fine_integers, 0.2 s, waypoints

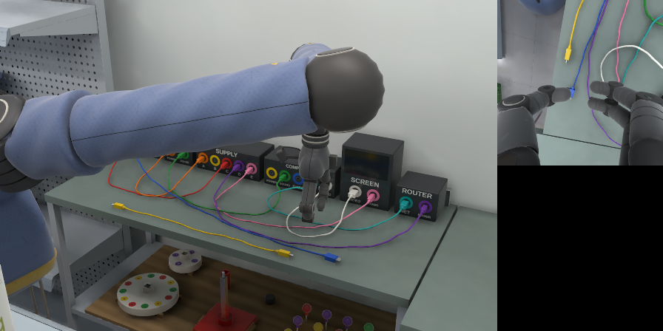R 656 -457 105, 0 1 -100, 91 40 1, 28, tips 0 -26 158, 15 25 160, -15 24 160. Base. Camera -396 -1181 824, 68 60 -42, 65 -76 -2
65558,-45718,10538,-17107,-26282,-201,2765,0,-2590,15847,1517,2453,15993,-1517,2397,15985,0,0,0

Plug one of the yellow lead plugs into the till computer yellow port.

65369,-51944,4138,-19489,-24633,-93,2863,0,-2580,15850,1517,2477,16003,-1517,2386,15993,10,-3,-3
